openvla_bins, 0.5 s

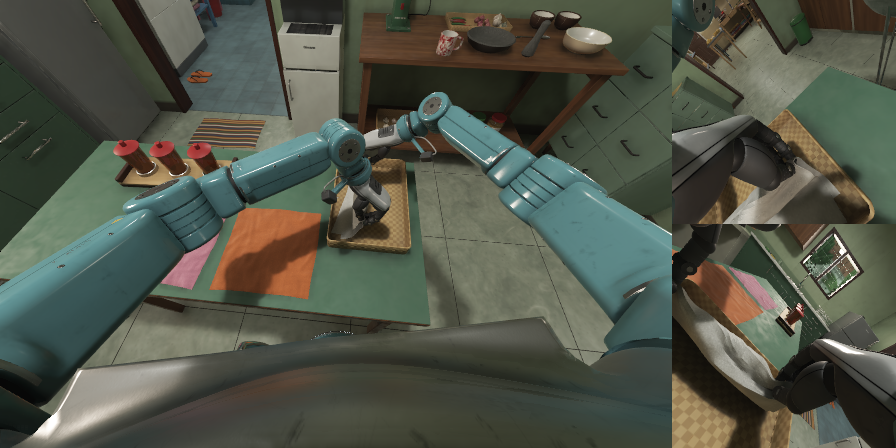R 90 -181 666, -19 39 90, -97 -19 -12, 0, tips 16 45 122, 21 59 124, 5 59 123. L 68 -15 566, -21 48 85, -97 -21 -12, 0, tips 15 -44 122, 23 -55 125, 4 -54 124. Base. Camera 1349, 0 -51 -86

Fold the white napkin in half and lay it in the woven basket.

152 140 143 128 128 128 0 128 128 128 128 128 128 128 128 128 151 140 144 128 128 128 0 128 128 128 128 128 128 128 128 128 128 128 128
